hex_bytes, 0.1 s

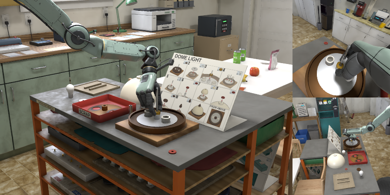R 39 519 1394, 30 94 -17, -50 0 -87, 21, tips 19 28 148, 20 82 149, 8 54 77, -13 52 68. Base. Camera 606, 0 31 95, 100 1 0

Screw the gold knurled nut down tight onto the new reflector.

7FE8047F98557FE71BCFD8008008008008008008007FB812801806810800800800
